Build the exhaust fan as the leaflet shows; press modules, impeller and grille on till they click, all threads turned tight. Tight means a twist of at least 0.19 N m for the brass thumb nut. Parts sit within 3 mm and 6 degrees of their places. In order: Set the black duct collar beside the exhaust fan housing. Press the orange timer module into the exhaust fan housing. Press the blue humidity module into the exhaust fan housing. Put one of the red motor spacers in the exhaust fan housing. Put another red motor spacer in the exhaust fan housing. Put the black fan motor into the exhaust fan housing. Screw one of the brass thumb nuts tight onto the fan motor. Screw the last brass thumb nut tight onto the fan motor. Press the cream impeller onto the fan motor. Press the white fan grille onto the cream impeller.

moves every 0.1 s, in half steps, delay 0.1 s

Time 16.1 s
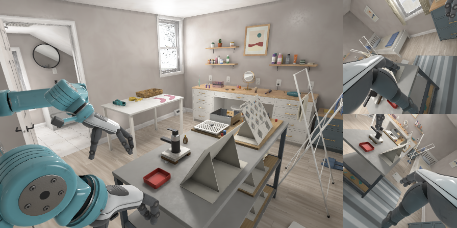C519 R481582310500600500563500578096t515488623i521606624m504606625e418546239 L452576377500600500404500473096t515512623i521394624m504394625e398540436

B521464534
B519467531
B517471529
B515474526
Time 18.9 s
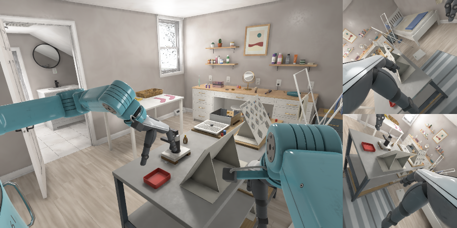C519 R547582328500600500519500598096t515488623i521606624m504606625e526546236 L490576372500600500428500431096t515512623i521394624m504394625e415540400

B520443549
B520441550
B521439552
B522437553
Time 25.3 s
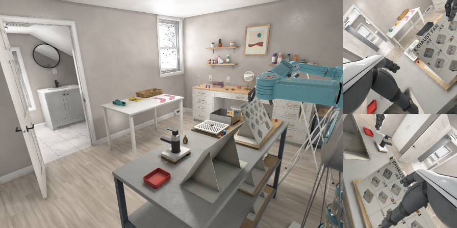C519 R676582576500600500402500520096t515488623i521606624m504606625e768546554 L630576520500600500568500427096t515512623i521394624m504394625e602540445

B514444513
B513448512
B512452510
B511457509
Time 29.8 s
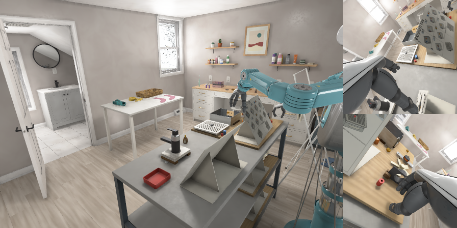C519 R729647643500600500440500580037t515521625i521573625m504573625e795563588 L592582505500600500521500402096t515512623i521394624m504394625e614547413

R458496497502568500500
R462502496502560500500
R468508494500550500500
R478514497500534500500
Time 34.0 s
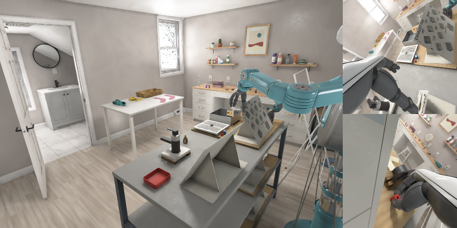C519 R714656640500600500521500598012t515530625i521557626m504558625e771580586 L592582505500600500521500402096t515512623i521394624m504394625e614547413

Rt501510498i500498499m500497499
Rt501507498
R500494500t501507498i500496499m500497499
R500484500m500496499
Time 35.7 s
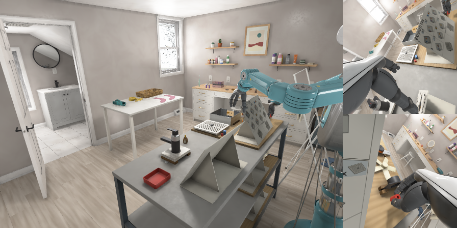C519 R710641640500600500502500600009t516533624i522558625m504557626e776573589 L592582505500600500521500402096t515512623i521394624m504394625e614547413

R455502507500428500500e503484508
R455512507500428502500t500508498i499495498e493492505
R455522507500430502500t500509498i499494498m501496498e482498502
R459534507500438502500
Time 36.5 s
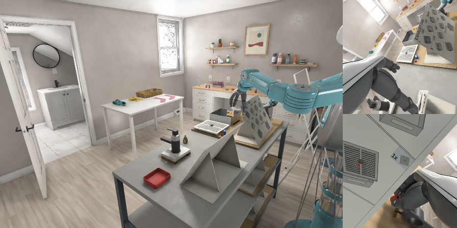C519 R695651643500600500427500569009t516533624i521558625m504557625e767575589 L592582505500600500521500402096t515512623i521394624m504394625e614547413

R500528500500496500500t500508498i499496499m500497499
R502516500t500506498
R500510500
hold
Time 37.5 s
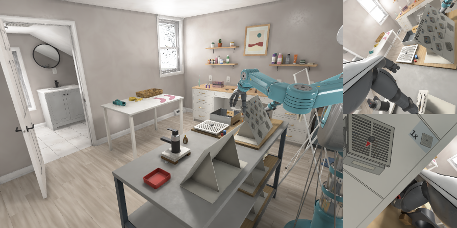C519 R694656643500600500425500567009t516533624i521558625m504557625e764577588 L592582505500600500521500402096t515512623i521394624m504394625e614547413

Ri500501500m500501500
Rt500498500i500502500m500502500
Rt500498500i500503500m500503500
Rt500497500i500503500m500504500
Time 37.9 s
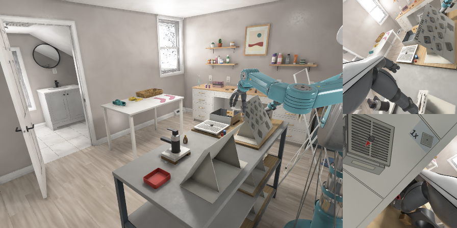C519 R695657643500600500425500567014t516530624i521560625m504558625e764577588 L592582505500600500521500402096t515512623i521394624m504394625e614547413

Rt500494500i500509500m500511500
Rt500496500i500507500m500509500
hold
hold
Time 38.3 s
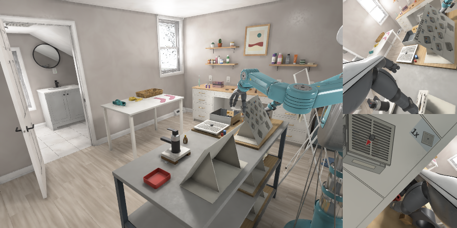C519 R695657643500600500425500567027t515526624i521567625m504568625e764577588 L592582505500600500521500402096t515512623i521394624m504394625e614547413

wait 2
R500492500
R500478500
R500458500
R500434500
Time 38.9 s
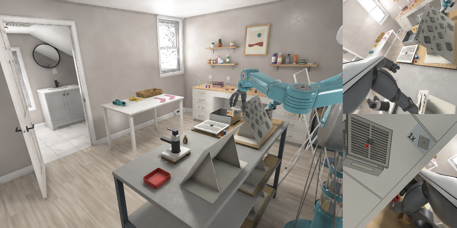C519 R695654643500600500425500567028t515525624i521568625m504568625e767575589 L592582505500600500521500402096t515512623i521394624m504394625e614547413

R500408500
R498386500
R500374500e534442520
R500368500e528440517
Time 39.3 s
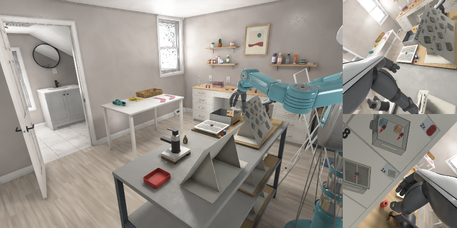C519 R694633643500600501425500567028t515525624i521568625m504568625e774565593 L592582505500600500521500402096t515512623i521394624m504394625e614547413

R500368496e522442515
R497368490498496500500
R497372475500486500500
R493378455500476500500
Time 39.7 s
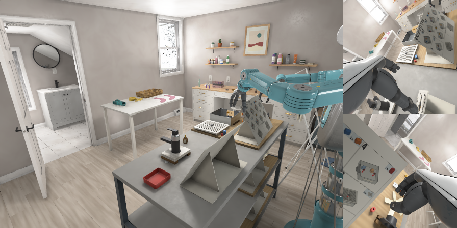C519 R694606642500600500424500565028t515525624i521568625m504568625e779554595 L592582505500600500521500402096t515512623i521394624m504394625e614547413

R492394433498464500500
R488414410498452500500
R487440402498446500500
R489466406498448498500
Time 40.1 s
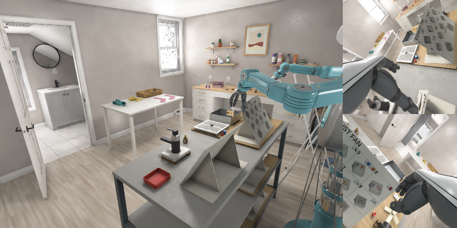C519 R692585626500600501409499541028t515525624i521568625m504568625e783549595 L592582505500600500521500402096t515512623i521394624m504394625e614547413

R489484424498458500500
R490496447498470500500
R496500467498482500500
hold
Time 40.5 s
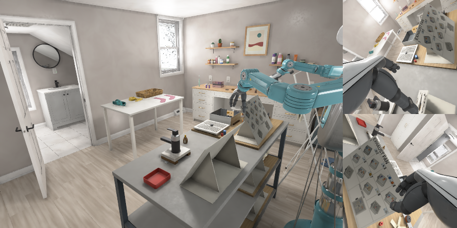C519 R690582612500600500401500515028t515525624i521568625m504568625e783549595 L592582505500600500521500402096t515512623i521394624m504394625e614547413

R498500498500498500500
hold
hold
R500502500 E502500
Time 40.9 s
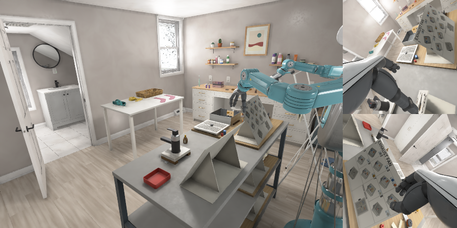C519 R690582611500600500401500513028t515525624i521568625m504568625e783549595 L592582505500600500521500402096t515512623i521394624m504394625e614547413

E518503
E547508
E581513
E607518
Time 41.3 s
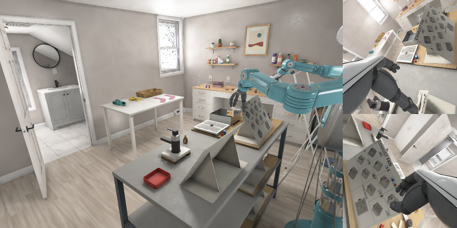C519 R690582611500600500401500513028t515525624i521568625m504568625e783549595 L592582505500600500521500402096t515512623i521394624m504394625e614547413

E617519
E609518
E583514
E549508
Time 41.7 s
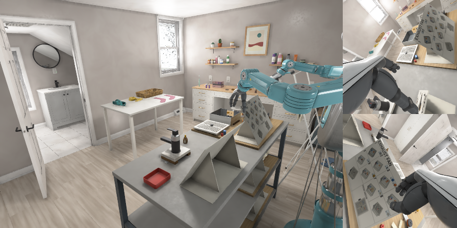C519 R690582611500600500401500514028t515525624i521568625m504568625e783549595 L592582505500600500521500402096t515512623i521394624m504394625e614547413

hold
hold
hold
hold
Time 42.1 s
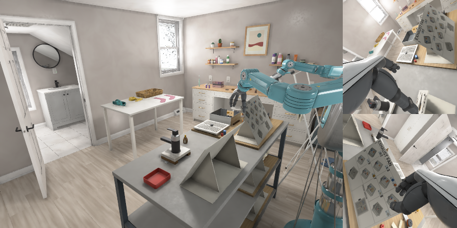C519 R690582611500600500401500514028t515525624i521568625m504568625e783549595 L592582505500600500521500402096t515512623i521394624m504394625e614547413

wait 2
B500501500
B500505500
B499511500
B499517500
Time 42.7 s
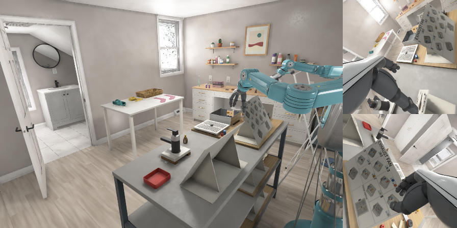C519 R689582610500600500401500514028t515525624i521568625m504568625e781549593 L591582504500600500521500402096t515512623i521394624m504394625e613547411

B498524500
B498530500
B498536500
B498542501
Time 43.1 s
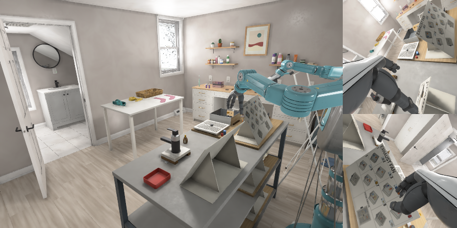C519 R681582600500600500401500513028t515525624i521568625m504568625e773549584 L583582493500600500521500402096t515512623i521394624m504394625e605547401

B497547501
B497551500
B496556500
B496560500
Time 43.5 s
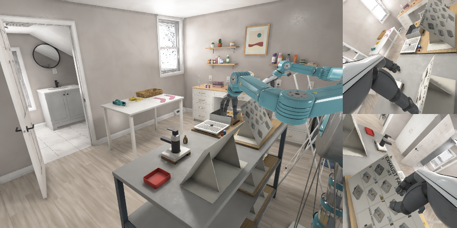C519 R666582582500600500401500513028t515525624i521568625m504568625e759549566 L568582476500600500521500402096t515512623i521394624m504394625e590547383

B496563501
B496566501
B496568500
B496569500
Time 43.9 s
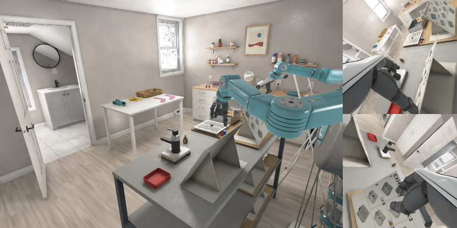C519 R647582559500600500401500513028t515525624i521568625m504568625e740549543 L549582453500600500522500402096t515512623i521394624m504394625e572547361

B495571501
B495571501
B496571500
B496570500
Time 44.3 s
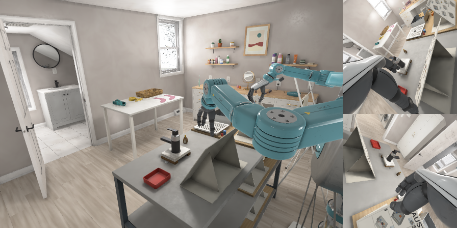C519 R627582534500600500401500513028t515525624i521568625m504568625e720549519 L529582427500600500522500402096t515512623i521394624m504394625e552547336

B496569500
B496567501
B496564501
B496561500
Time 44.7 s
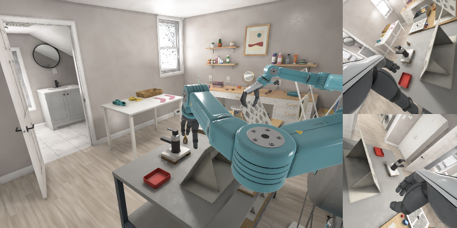C519 R608582511500600500401500513028t515525624i521568625m504568625e701549496 L510582404500600500522500402096t515512623i521394624m504394625e533547312

R501500501 B496557500
B496553500
B497548501
B498543501
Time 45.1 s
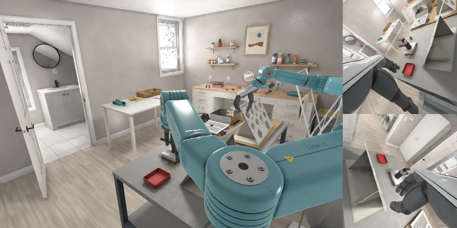C519 R593582492500600500401500513028t515525624i521568625m504568625e686549477 L495582385500600500522500402096t515512623i521394624m504394625e518547293

B498538500
B498532500
B498526500
B499519500
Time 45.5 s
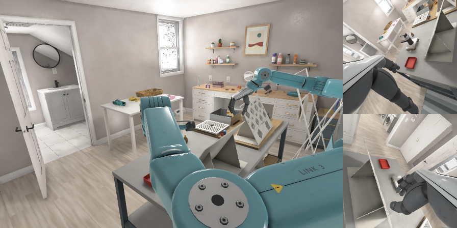C519 R583582481500600500401500513028t515525624i521568625m504568625e676549466 L486582373500600500522500402096t515512623i521394624m504394625e509547282

B499513500
B499506500
B500503499
B500504497
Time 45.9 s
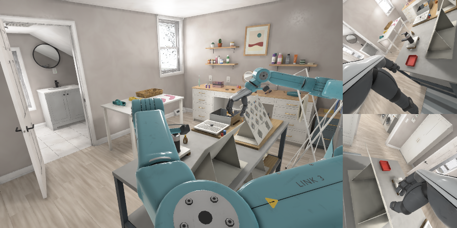C519 R581582478500600500401500513028t515525624i521568625m504568625e674549463 L484582371500600500522500402096t515512623i521394624m504394625e507547279

B500508494
B500513490
B501517487
B501521484
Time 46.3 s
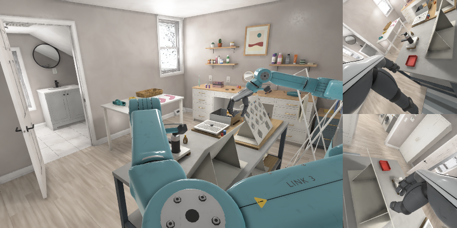C519 R582582475500600500401500516028t515525624i521568625m504568625e674549458 L481582371500600500519500402096t515512623i521394624m504394625e502547279

B500525481
B500529478
B501533475
B501537472
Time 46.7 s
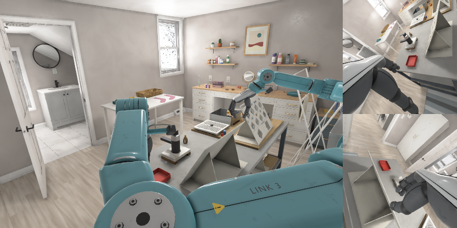C519 R583582469500600500402500522028t515525624i521568625m504568625e673549445 L475582372500600500513500401096t515512623i521394624m504394625e489547278

B502540470
B502543467
B502546464
B502549462
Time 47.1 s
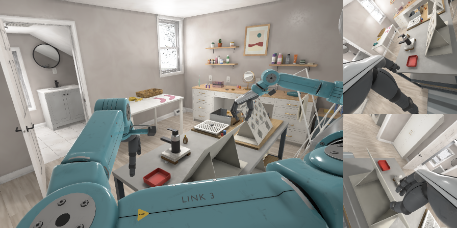C519 R582582460500600500405500532028t515525624i521568625m504568625e670549427 L466582374500600500502500400096t515512623i521394624m504394625e470547279

B502553460
B502556457
B503558455
B503560454
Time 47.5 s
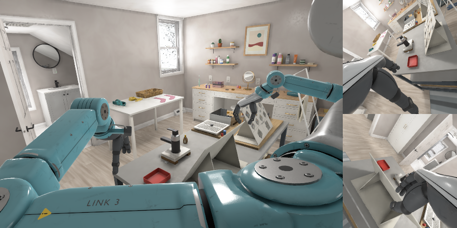C519 R581582447500600500410500544028t515525624i521568625m504568625e663549403 L454582378500600500489500401096t515512623i521394624m504394625e446547283

B503563452
B504565450
B504567448
B504569447
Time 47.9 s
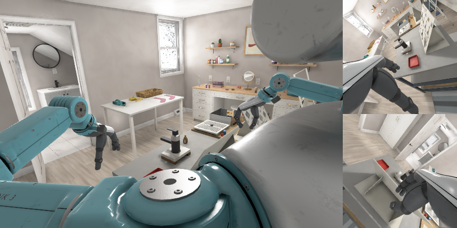C519 R577582434500600500418500557028t515525624i521568625m504568625e652549377 L441582384500600500474500403096t515512623i521394624m504394625e418547292

B504570446
B504571445
B504572445
B504573444
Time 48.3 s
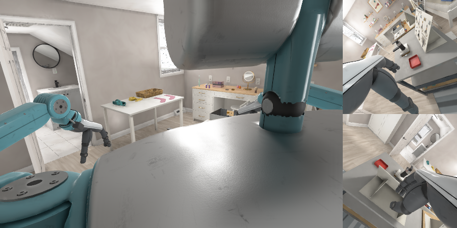C519 R570582419500600500429500570028t515525624i521568625m504568625e634549351 L428582394500600500458500409096t515512623i521394624m504394625e390547307

B504573443
B504574443
B504574443
B505574443
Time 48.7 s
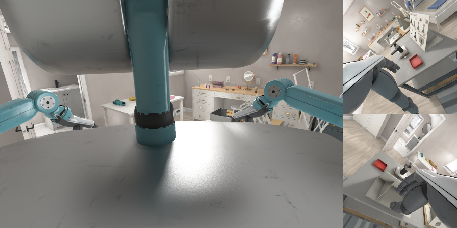C519 R561582406500600500443500582028t515525624i521568625m504568625e612549327 L416582405500600500443500418096t515512623i521394624m504394625e363547327

B505573444
B504573444
B504572445
B504571446
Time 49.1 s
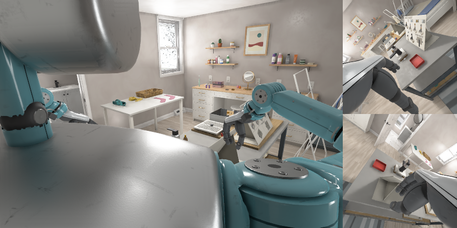C519 R549582394500600500458500591028t515525624i521568625m504568625e586549308 L406582419500600500429500429096t515512623i521394624m504394625e341547351

B504569447
B504568447
B504566449
B503564450
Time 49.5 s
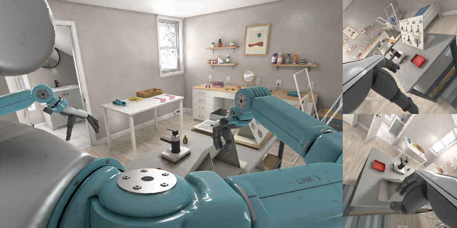C519 R537582386500600500473500596028t515525624i521568625m504568625e559549294 L400582433500600500419500442096t515512623i521394624m504394625e325547376

B503562452
B503560454
B502557456
B502554458
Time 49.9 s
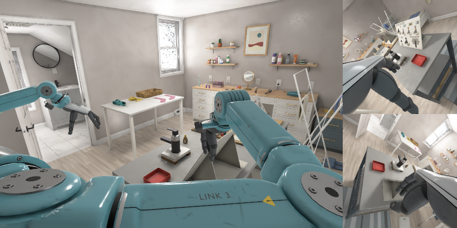C519 R525582380500600500487500599028t515525624i521568625m504568625e534549286 L396582447500600500411500454096t515512623i521394624m504394625e314547401

B502552461
B502549463
B502545465
B502542468
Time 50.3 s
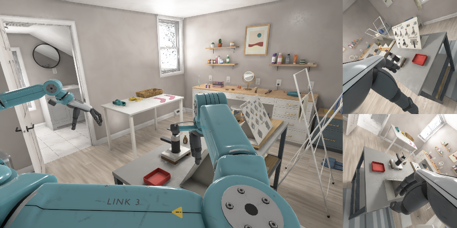C519 R514582376500600500499500600028t515525624i521568625m504568625e512549282 L394582458500600500406500465096t515512623i521394624m504394625e307547422

B501538470
B501535473
B501531476
B501527479
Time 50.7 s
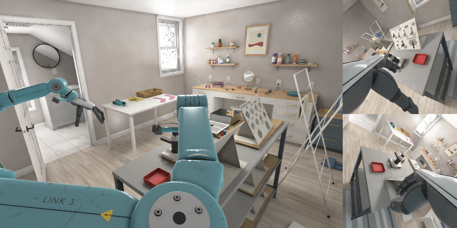C519 R507582374500600500507500600028t515525624i521568625m504568625e497549281 L394582466500600500404500473096t515512623i521394624m504394625e304547438

B500523482
B500520485
B500515488
B500511492
